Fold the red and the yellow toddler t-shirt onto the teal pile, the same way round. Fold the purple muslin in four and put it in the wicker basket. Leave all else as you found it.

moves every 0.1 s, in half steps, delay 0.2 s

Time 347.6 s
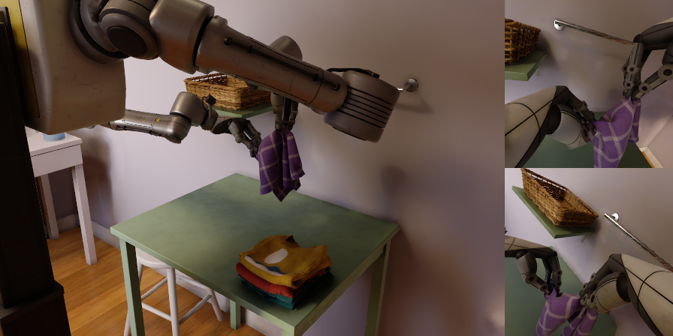C521 R517580534496600505530497595000t518546635i526557637m506556635r489551631e542541424 L501600544560567457439503421000t519449631i527437636m505442635r489446631e370576570

R501498490502502504500t504531485 L487470506511508513500t502480490
R501498488503502506500t504531485 L484464504514508517500t502481490
R501498488503502508500t504531485 L484462502516508518500t502481490e528434549
R499498488t504531485 L486462500516510518500t502480490
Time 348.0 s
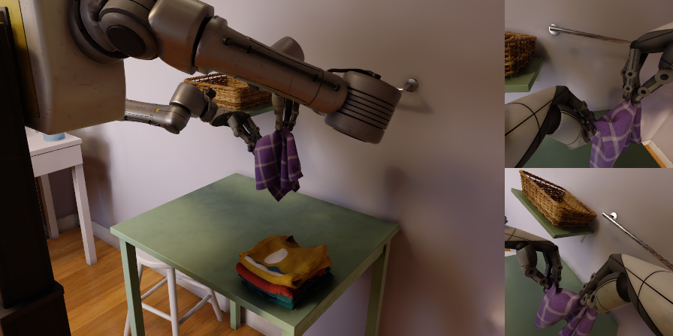C521 R518580533493600506531496595000t518546635i526557637m506556635r489551631e542541422 L499596545554574459436504424000t519449631i527438636m505442635r489447631e372570575

R499498490501500506500t504531485 L488462501516510516500t502481491
R497498490503502508500t504531485 L490462499516510516500t502481491
R497498490503502508500t504531485 L492462497516510518500t502481491
R495498490503502508500t504531485 L493462495516510518500t502481490
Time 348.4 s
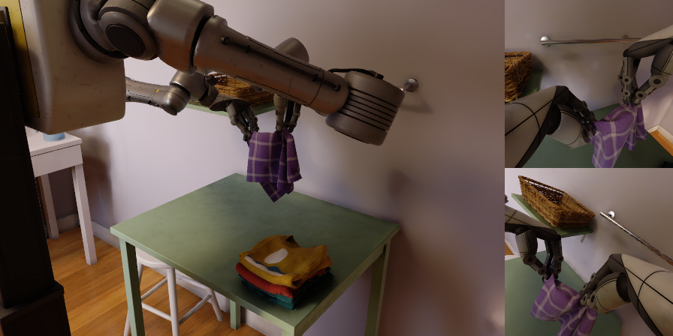C521 R518580531488599508532497595000t518546635i526557637m506556635r489551631e542540418 L496589545541584465430505428000t519449631i527438636m505442635r489447631e377557584

R493498491505502510500t504531485 L495464492516508518500t502481490e545438521
R493498491506504513500t504531485 L497464492516506518500t502481490e546440517
R495500490506504515500t504531485 L497464490518506518500t502481490e549442511
R495500492506504515500t504531485 L497464488518508516500t502481491e545446507
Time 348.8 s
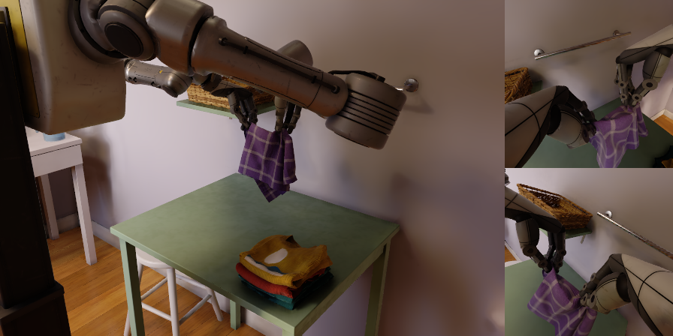C521 R517580529482598511534496594000t518546635i526557637m506556635r489551631e541540414 L495582545528592474425503433000t519449631i527438636m505442635r489447631e385545589

R493502491506504515500t504531485 L499466490518506516500t502481491e547448503
R491500493508504515500t504531485 L499466490518506516500t502481491
R491502493508504515500t504531485 L501466488518506516500t502481490
R491502493506504515500t504531485 L500468486516506516500t502481490
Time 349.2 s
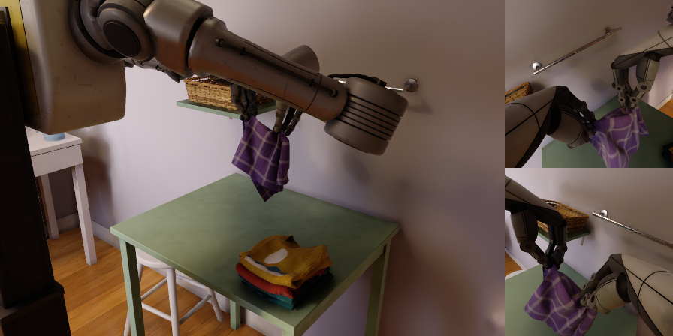C521 R516580528472595515537496593000t518546635i526557637m506556635r489551631e540541409 L494576543517597484422503437000t519449631i527438636m505442635r489447631e395534590

R491504493506504513500t504531485 L500472486514506515500t502481490
R491502495505504510500t504531485 L501476490511504513500t502481491
R492500497503502508500t504531485 L499482492509502509500t502481491
R494498499503500506500t504531485 L498486496507502505500t502481491
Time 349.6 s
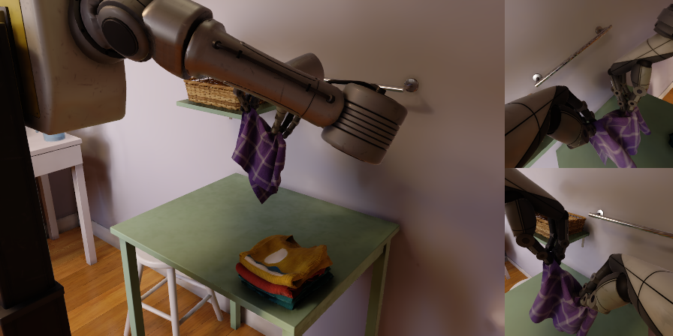C521 R514581527461590521541496591000t518546635i526557637m506556635r489551631e538543405 L495569541504600496419501441000t519449631i527438636m505442635r489447631e405524589

R496500498t504531485 Lt502481490
R496500498t504531485 Lt502481490
Rt504531485 Lt502481490
Rt504531485 Lt502481490
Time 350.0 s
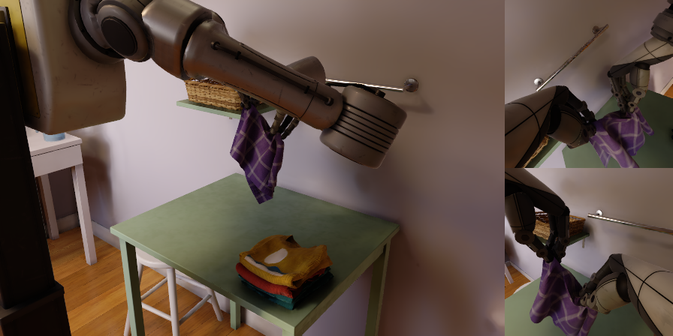C521 R514581526458588523541496591000t518546635i526557637m506556635r489551631e538543403 L495567540500600500419500442000t519449631i527437636m505442635r489447631e409520588

Rt504531485 L498498498t502481490
Rt503528487i496482492m500494497r500502501 Lt502481491
Rt500510494i499498498m500505499r500512502 Lt502481491
Rt497485500i498515500m501518501r500526502 Lt502481491
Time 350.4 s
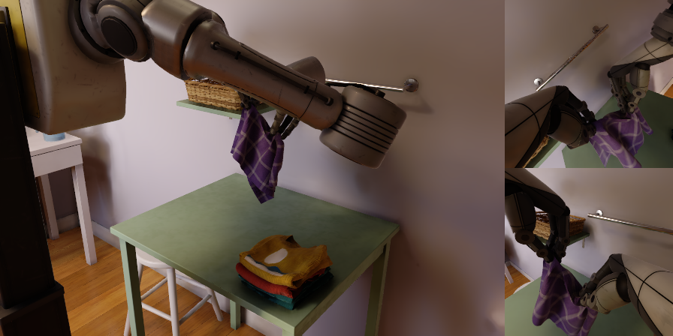C521 R514581526458588523541496591000t518546635i526557637m506556635r489551631e537543403 L495567540500600500419500442000t519449631i527438636m505442635r489447631e409520588

Rt496474500i496521499m500521500r500528501 Lt502481490
Rt495472501m500516501r500516499 Lt502481490
Rt498486500i499511499m500508500r500505498 Lt502481490
Rt500497500 Lt502481490
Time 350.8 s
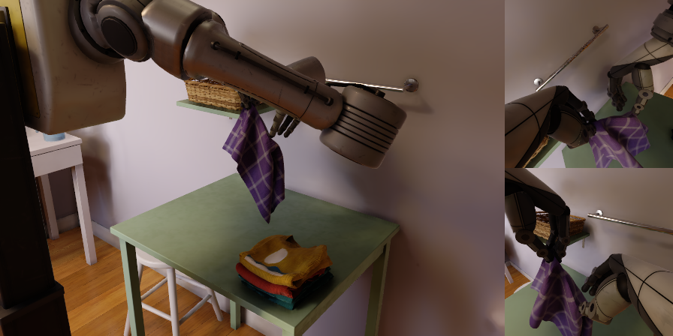C521 R514581526458588523541496591020t516535634i526569636m506572635r488575633e537543403 L495567540500600500419500442000t519449631i527437636m505442635r489447631e409520588

Rm500501500 Lt502481491
Lt502481491
Lt502481491
Lt502481490
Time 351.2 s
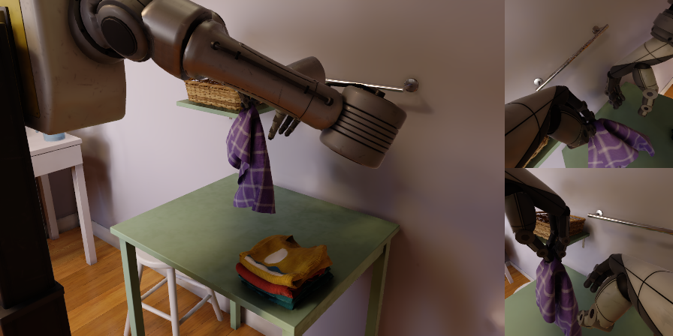C521 R514581526458588523541496591042t514521634i525580635m506580635r488580631e537543403 L495567540500600500419500442000t519449631i527438636m505442635r489447631e409520588

R498496498 Lt502481490
Lt502481490
Lt502481490
Lt502481491
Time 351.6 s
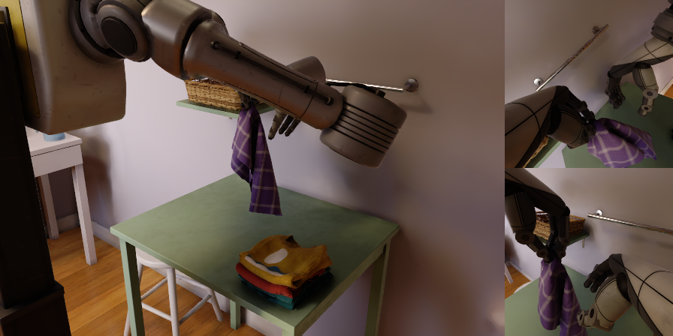C521 R514581526458588523541496591042t514522634i525580635m506580635r488580631e538543403 L495567540500600500419500442000t519449631i527437636m505442635r489447631e409520588

R498498498 Lt502481491
Lt502481490
Lt502481490
Lt502481490
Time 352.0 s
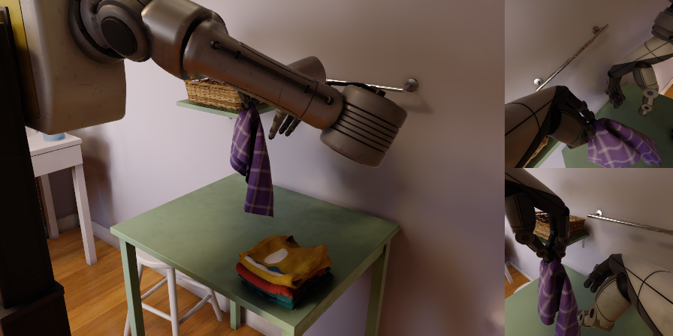C521 R514581526458588523541496591042t514522634i525580635m506580635r488580631e538543403 L495567540500600500419500442000t519449631i527437636m505442635r489447631e409520588

Lt502481490
Lt502481491
Lt502481491
R498490500 Lt502481491
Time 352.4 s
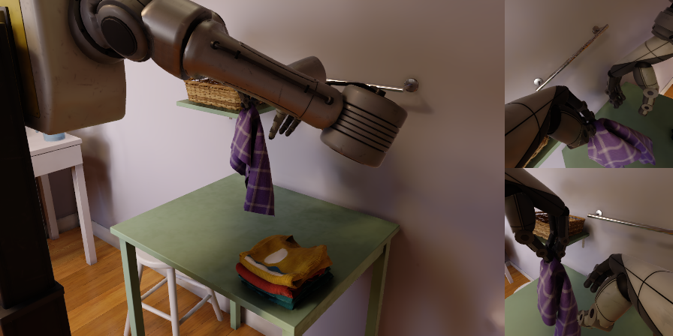C521 R514581526458588523541496591042t514522634i525580635m506580635r488580631e538543403 L495567540500600500419500442000t519449631i527438636m505442635r489447631e409520588

R498478498500502498500 Lt502481490
R507472489498502496500 Lt502481490
R520470480497500494500 Lt502481490
R531480470497500492500 L496498498t502481490
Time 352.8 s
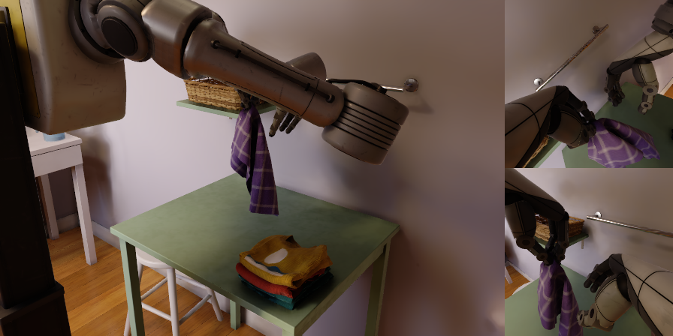C521 R514578526459588523542496591042t514522634i525580635m506580635r488580631e538542403 L495567540500600500419500442000t519449631i527437636m505442635r489447631e409520588

R536498466499500492500 Lt502481491
R536514466501500492500 Lt502481491
R536520466501500492500 Lt502481491
R533520470499500494500 Lt502481490
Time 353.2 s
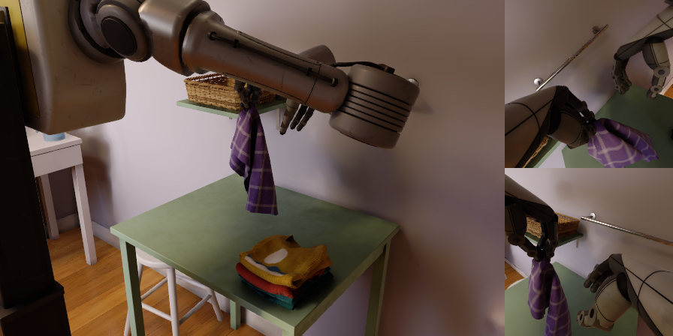C521 R522576519464591522542495591042t514522634i525580635m506580635r488580631e539534397 L495567540500600500419500442000t519449631i527438636m505442635r489447631e409521588

R527518475500500496500 Lt502481490
R520516480500500496500 Lt502481490
R514510484 Lt502481490
R507506489 Lt502481491
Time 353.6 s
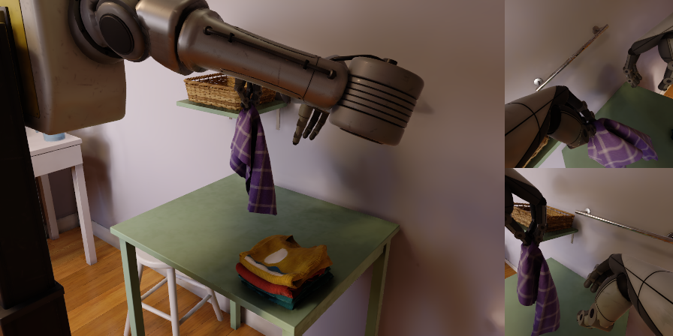C521 R529581513468592522541493591042t514522634i525580635m506580635r488580631e537531391 L495567540500600500419500442000t519449631i527437636m505442635r489447631e409521588

Lt502481491
Lt502481491
Lt502481490
Lt502481490
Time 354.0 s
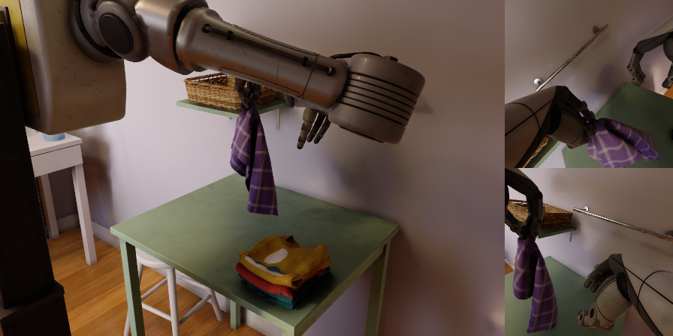C521 R531582511468592522541493591042t514522634i525580635m506580635r488580631e537530389 L495567540500600500419500442000t519449631i527437636m505442635r489447631e409521588

Lt502481490
Lt502481490
Lt502481491
Lt502481491
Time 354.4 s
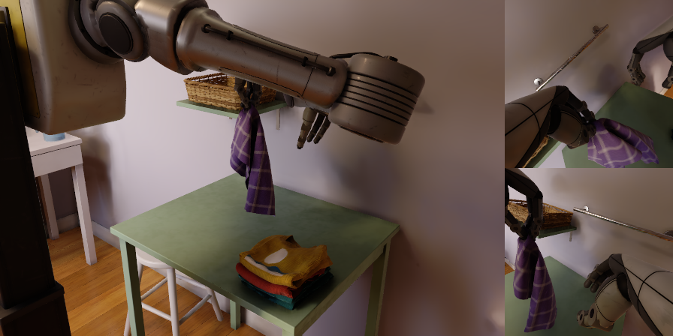C521 R531582512468592522541493591042t514522634i525580635m506580635r488580631e537530389 L495567540500600500419500442000t519449631i527438636m505442635r489447631e409521588

Lt502481490
Lt502481490
Lt502481490
Lt502481491
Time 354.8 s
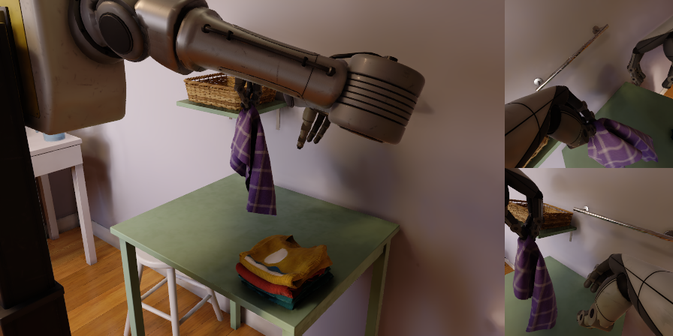C521 R531582512468592522541493591042t514522634i525580635m506580635r488580631e537530389 L495567540500600500419500442000t519449631i527437636m505442635r489447631e409521588

Lt502481491
Lt502481490
Lt502481490
Lt502481490
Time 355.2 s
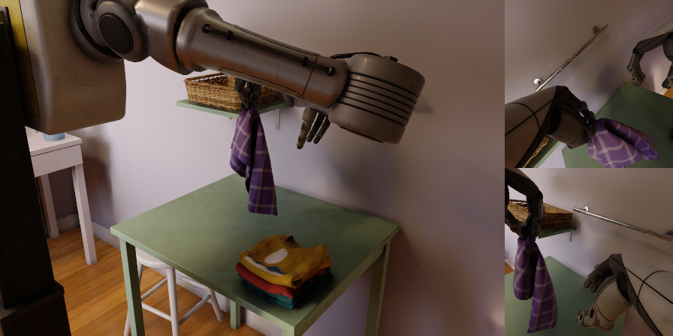C521 R531582512468592522541493591042t514522634i525580635m506580635r488580631e537530389 L495567540500600500419500442000t519449631i527437636m505442635r489447631e409521588

Lt502481491
Lt502481491
L494498499t502481490
L485498496500498500500t502481490
L475500491500494500500t502481490
L462500486500490500500t502481491
L452500485500488500500t502481491e494502503
L450500483500488500500t502481490
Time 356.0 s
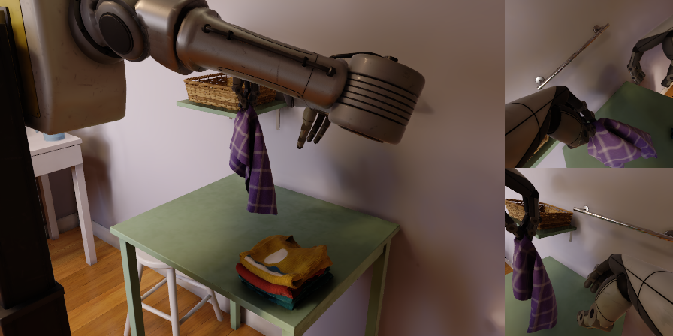C521 R531582512468592522541493591042t514522634i525580635m506580635r488580631e537530389 L493567539500600500420500440000t519449631i527438636m505442635r489447631e408521588

L450502483500486500500t502481490
R498498500 L452506485500484502500t502481490
L452510487500484502500t502481490e502494500
L453512489500482502500t502481491e504476504
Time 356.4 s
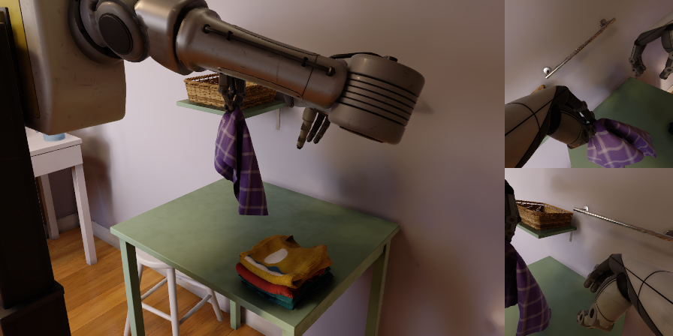C521 R531582512468592522541493591042t514522634i525580635m506580635r488580631e537530389 L483568536501600500426500433000t519449631i527437636m505442635r489447631e407523588

L453516491500482500500t502481491e504472504
L457526495500486500500t502481491e500478504
L464534498500488502500t502481490e502482502
L474538501500488502500t502481490e508482499
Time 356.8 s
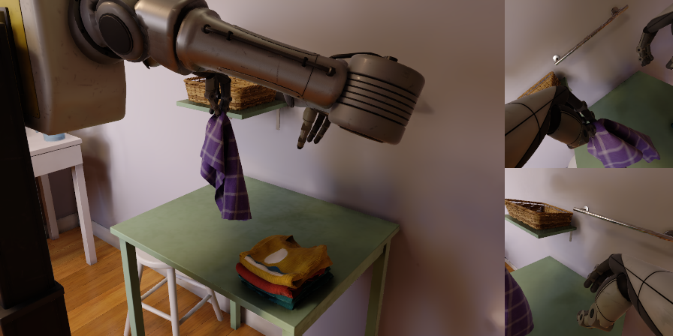C521 R531582512468592522541493591042t514522634i525580635m506580635r488580631e537530389 L473571534501600500435500424000t519449631i527437636m505442635r489447631e407520589

L486542504500490502500t502481490e512484497
L501542508500494500500t502481490e510486497
L512540515500496500500t502481491
L515536523500496500500t502481491
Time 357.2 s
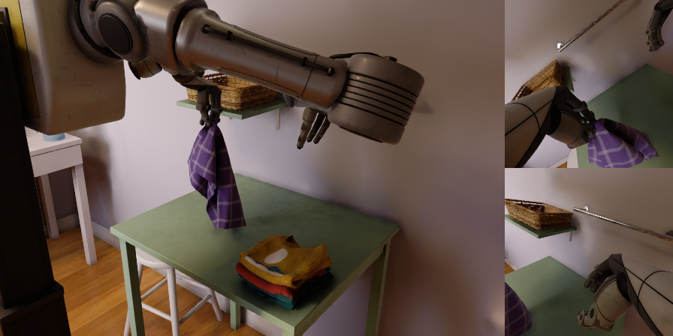C521 R531582512468592522541493591042t514522634i525580635m506580635r488580631e537530389 L468578534500600500441500419000t519449631i527437636m505442635r489447631e409517589

L517534524t502481490
L519534524500498500500t502481490
L519536524t502481490
L517536524t502481490e496510500
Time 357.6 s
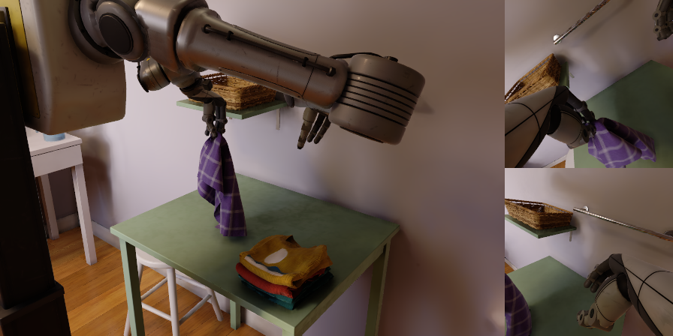C521 R531582512468592522541493591042t514522634i525580635m506580635r488580631e537530389 L472588538500600500444500417000t519449631i527437636m505442635r489447631e408519589

L515534525t502481491
L515534527t502481491
L513536527t502481491e484534500
L513536527t502481490
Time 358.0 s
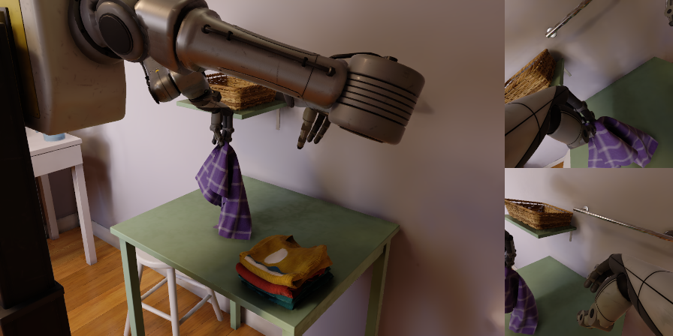C521 R531582512468592522541493591042t514522634i525580635m506580635r488580631e537530389 L476595543499600500444500417000t519449631i527438636m505442635r489447631e408522588

L513534529t502481490
L513534529t502481490
L513532527t502481490
L511530523t502481491
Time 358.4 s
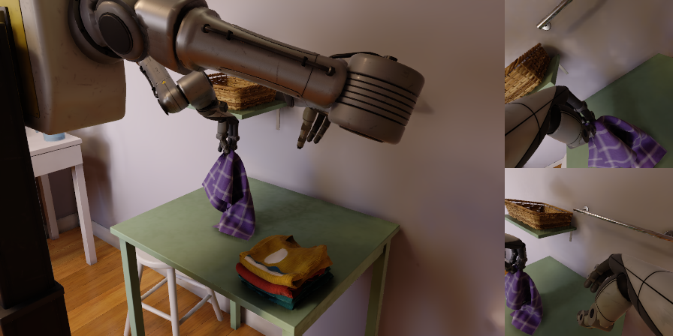C521 R531582512468592522541493591042t514522634i525580635m506580635r488580631e537530389 L479603548499600500444499417000t519449631i527437636m505442635r489447631e405527588

L508524519t502481491
L504516516t502481490
L501510510t502481490
Lt502481490e502498500
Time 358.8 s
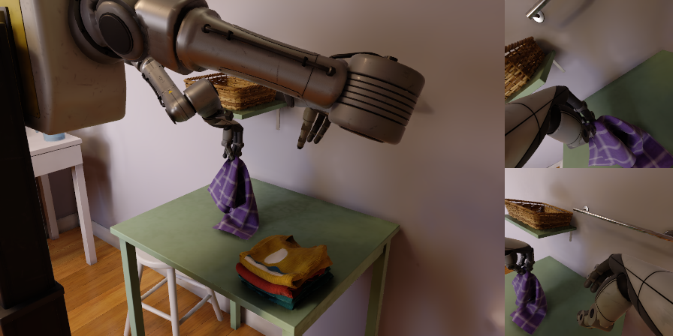C521 R531582512468592522541493591042t514522634i525580635m506580635r488580631e537530389 L483610554499600500444500417000t519449631i527437636m505442635r489447631e404531588

L498500500t502481490
Lt502481491
Lt502481491
Lt502481491
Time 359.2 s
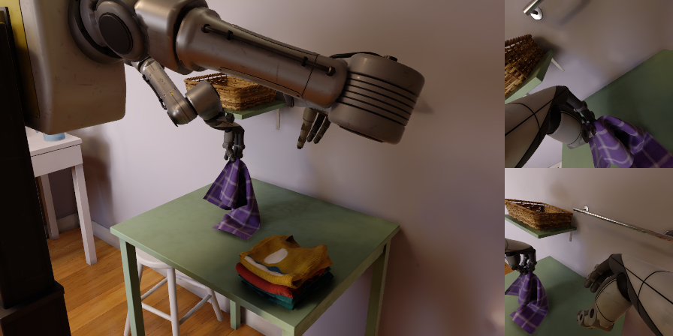C521 R531582512468592522541493591042t514522634i525580635m506580635r488580631e537530389 L483612556500600500444500417000t519449631i527438636m505442635r489447631e404531588

Lt502481490
Lt502481490
Lt502481490
Lt502481490
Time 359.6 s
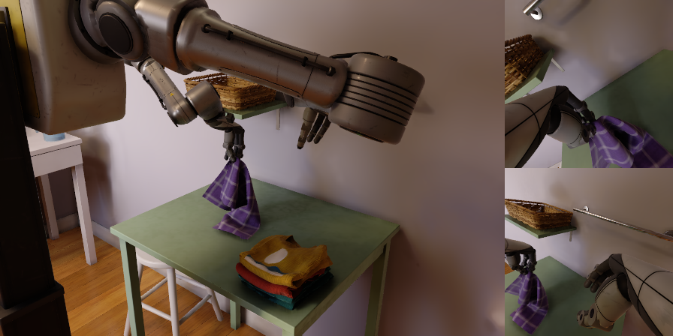C521 R531582512468592522541493591042t514522634i525580635m506580635r488580631e537530389 L484612556500600500444500417000t519449631i527437636m505442635r489447631e404531588

Lt502481490
Lt502481491
Lt502481491
Lt502481491
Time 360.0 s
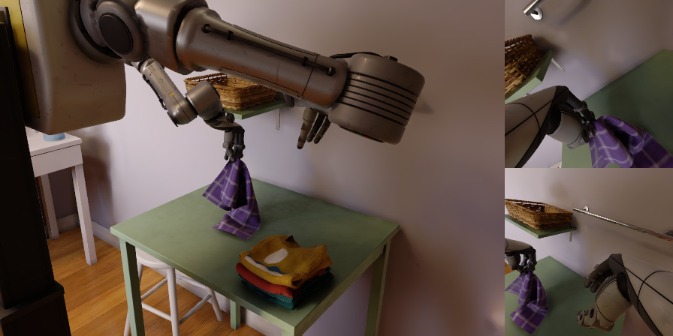C521 R531582512468592522541493591042t514522634i525580635m506580635r488580631e537530389 L484612556500600500444500417000t519449631i527438636m505442635r489447631e404531588

Lt502481490
Lt502481490
Lt502481490
Lt502481490
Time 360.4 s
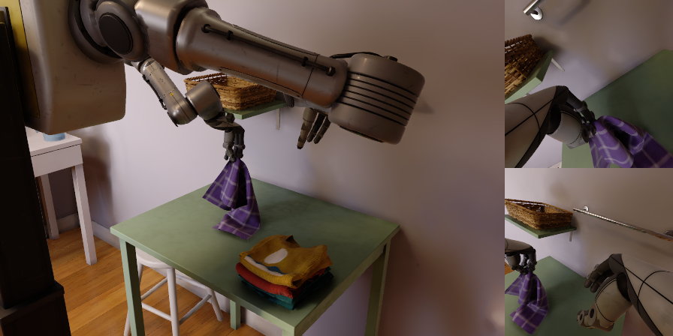C521 R531582512468592522541493591042t514522634i525580635m506580635r488580631e537530389 L484612556500600500444500417000t519449631i527437636m505442635r489447631e404531588

Lt502481491
Lt502481491
Lt502481490
Lt502481490
R494500499500502498500 L498500502t502481490
R488508499498504498500 L500506504500502500500t502481490
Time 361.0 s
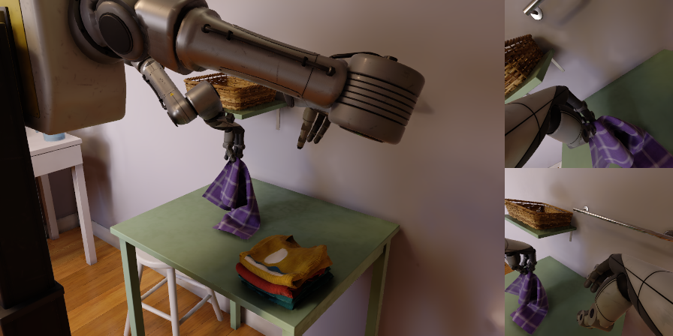C521 R531582512468592522541493591042t514522634i525580635m506580635r488580631e537530389 L484612556500600500444500417000t519449631i527437636m505442635r489447631e404531588

R478516500498508496500 L503512508500506500500t502481491
R468526502495512494500 L506520515500510498500t502481491
R462534502493514493500e486560518 L506528521500512498500t502481491
R458536505493516493500e482564522 L505532524500512500500t502481490
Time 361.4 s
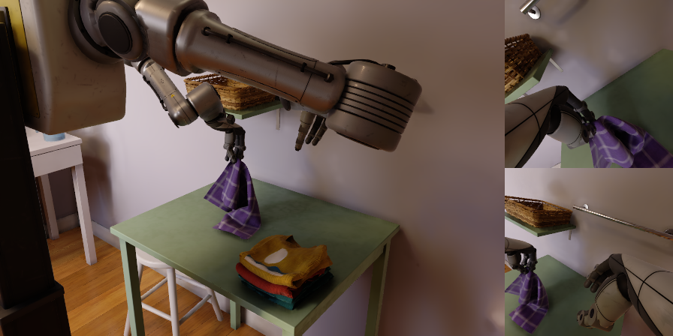C521 R530584512470593521544493590042t514522634i525580635m506580635r488580631e536534389 L484614557500600500443500418000t519449631i527438636m505442635r489447631e404531588

R458536505493518493500 L505532526500514500500t502481490
R460536504493518493500 L503532528500514498500t502481490
R460536504493516493500 L501534528500514498500t502481490e488506503
R460536504493516491500 L499536530500518500500t502481490
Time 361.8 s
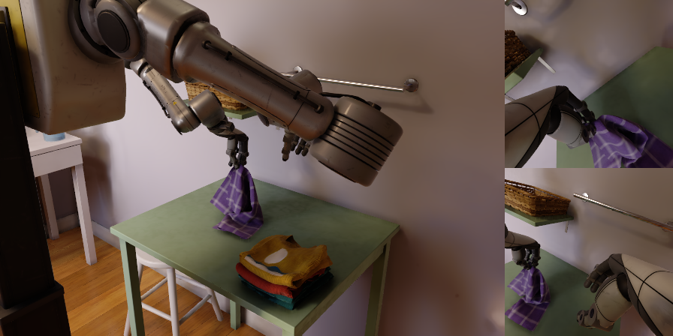C521 R522592512477595520554495584042t514522634i525580635m506580635r488580631e532547392 L486620562499600500435500424000t519449631i527437636m505442635r489447631e402533588

R462534506493516491500 L500536532500522500500t502481491
R464530506493516493500 L494536535500522498500t502481491
R468528505493516495500 L490534535500520498500t502481491
R470526505493514495500 L488532538500520498500t502481490
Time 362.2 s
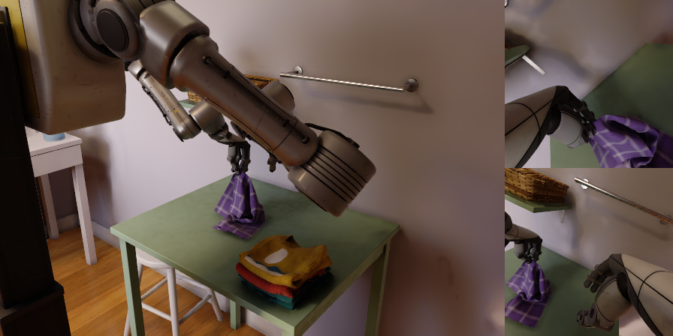C521 R515600513485597518564496577042t514522634i525580635m506580635r488580631e525562398 L487629568499600500426499433000t519449631i527438636m505442635r489447631e399535589

R470526505494514497500 L486532538500520500500t502481490
R470524505494514497500 L484532536500522500500t502481490e484506504
R472526505496514498500 L484532536500522498500t502481490e484506504
R473526507496514498500 L484532536500522498500t502481491e482516500
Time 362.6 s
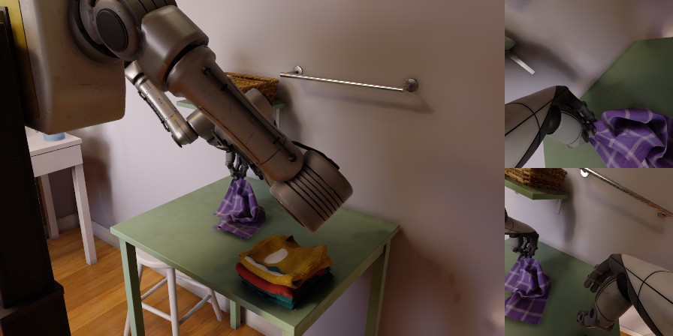C521 R510605514490598515571497570042t514522634i525580635m506580635r488580631e519571405 L486635575500600500417500444000t519449631i527438636m505442635r489447631e394537590

R471528507494516499500 L482534534500520498500t502481491e482520498
R471528507494516499500 L481534532500522500500t502481490e483520496
R471528507494516499500 L481532532500522500500t502481490e485522496
R471528509496518496500 L479532532500522498500t502481490e485524494
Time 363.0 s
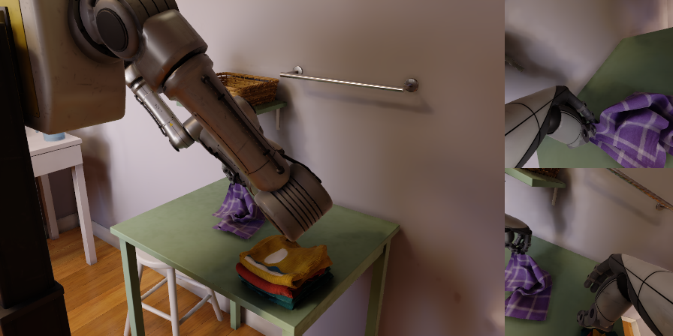C521 R504612516493599512580498561042t514522634i525580635m506580635r488580631e513579411 L482644584500600500408500460000t519449631i527438636m505442635r489447631e390539590

R473526509496518496500 L479532532500520498500t502481491e483526492
R477524507494514499500 L479528528500518500500t502481491
R481520506496512498500 L482522522500516500500t502481491
R485512506498510498500 L486514516500512500500t502481490
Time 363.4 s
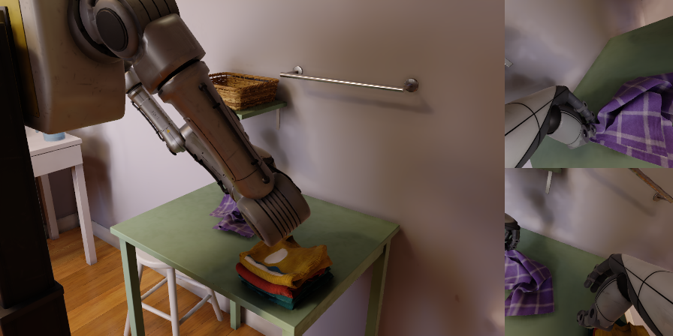C521 R498618518496600509587499550042t514522634i525580635m506580635r488580631e505586418 L478651591500600500403500475000t519449631i527438636m505442635r489447631e387544589

R488508501498508500500 L489510509500508500500t502481490
L494504503500504500500t502481490
Lt502481490
R500500498 Lt502481490
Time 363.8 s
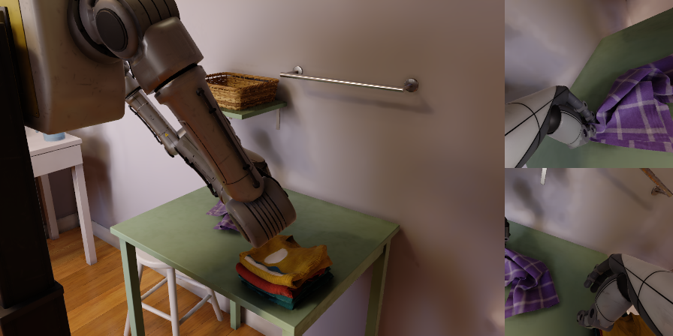C521 R495622519497600507590500543042t514522634i525580635m506580635r488580631e501589422 L475655595500600500401500485000t519449631i527438636m505442635r489447631e385547588

Lt502481490
Lt502481491
Lt502481491
R502498498 L500496498t502481490
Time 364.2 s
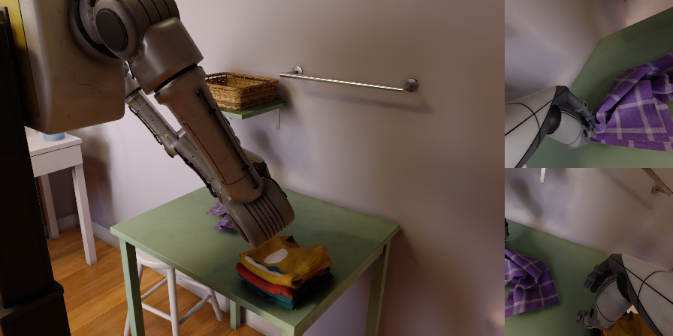C521 R495622519497600506590500543042t514522634i525580635m506580635r488580631e500590422 L475656595500600500401500485000t519449631i527438636m505442635r489447631e385548588

L502496498t502481490
Lt502481490
Lt502481490
Lt502481491
Lt502481491
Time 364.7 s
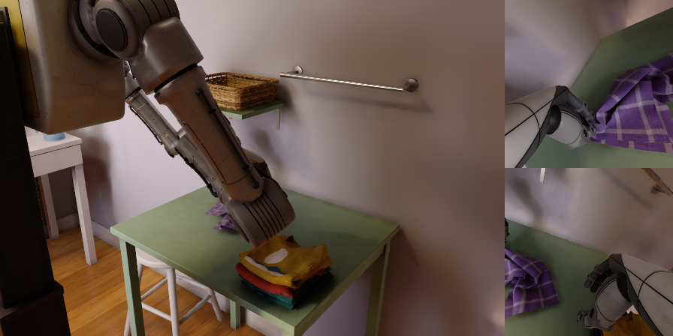C521 R495622519497600506590500543042t514522634i525580635m506580635r488580631e500589422 L476655595500600500401500485000t519449631i527438636m505442635r489447631e385547588

R494502503500502500500e501500512 L498498498t502481490
R489506509498506500500e492504523 L496498498t502481490
R482512518498512500500e478512539 L492498501t502481490
R477518527498518498500e465518550 L490498501500502500500t502481490
R473522531496522498500e460520557 L488498501t502481491
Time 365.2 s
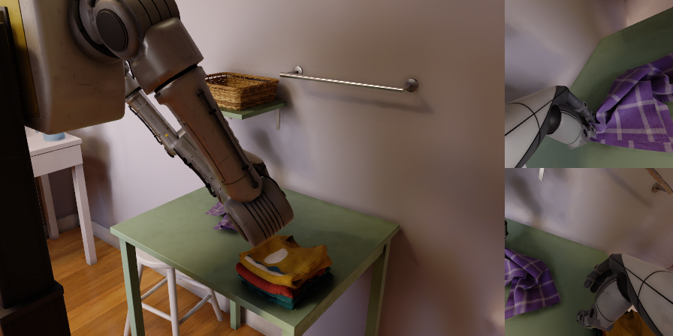C521 R494623520497600506592501540042t514522634i525580635m506580635r488580631e500590424 L475655595500600500401500485000t519449631i527438636m505442635r489447631e385547588

R473522531496522500500 L488496503t502481491
R473522529496522500500 L488496503t502481490
R475522529496522500500 L490496501t502481490
R477524529498524500500 L490498501500502500500t502481490
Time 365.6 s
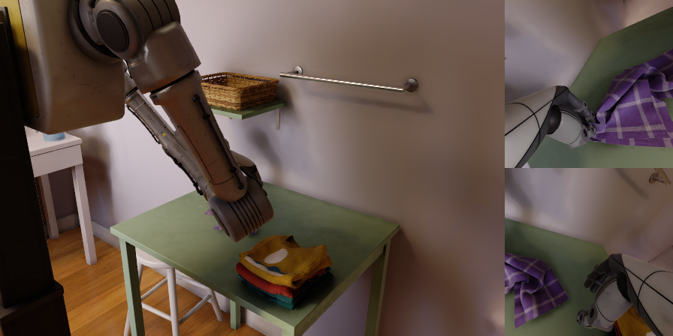C521 R488628527498600503597501525042t514522634i525580635m506580635r488580631e492594435 L473655596500600500401500486000t519449631i527438636m505442635r489447631e383547589

R479524526498524498500 L490498501t502481490
R481526524496522498500 L488498503t502481491
R482526522496522500500 L488496503t502481491
R482528522498520502500 L486496502500502500500t502481490
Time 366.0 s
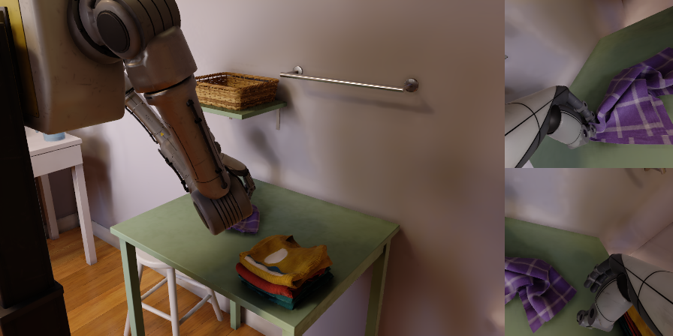C521 R484634533499600501600501508042t514522634i525580635m506580635r488580631e482596445 L471655597500600500401500487000t519449631i527438636m505442635r489447631e381547589

R483530524500516500500e474496537 L486496502t502481490
R485534524502516500500e478496535 L486498502t502481490
R486534522502516502500 L486498504t502481490
R488534517500514502500 L486496504500502500500t502481491
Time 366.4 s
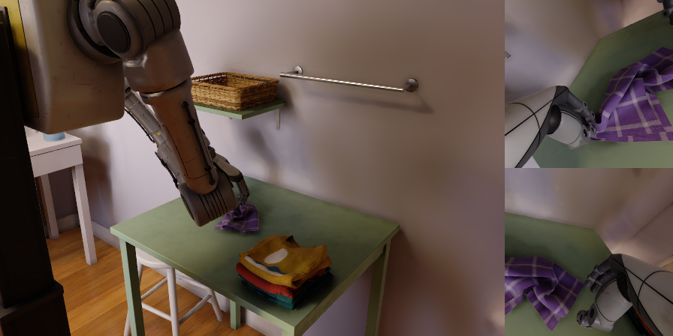C521 R480641539498600500600502494042t514522634i525580635m506580635r488580631e474596454 L468655598500600500401500488000t519449631i527438636m505442635r489447631e378547590

R491528513500512502500 L488496501t502481491
R493522509502510500500 L490498499t502481490
R497516506502508500500 L494498499t502481490
R498508502 L496496498t502481490
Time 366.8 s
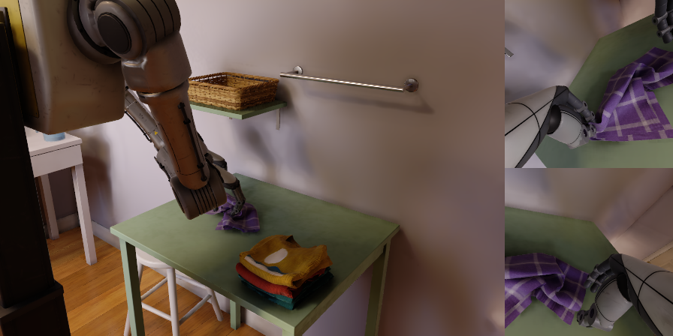C521 R478648543497600500599503483042t514522634i525580635m506580635r488580631e468596460 L465655599500600499401500489000t519449631i527438636m505442635r489447631e376546591

R502502498500502500500 Lt502481490
L500498498t502481490
R500498498 Lt502481491
Lt502481491
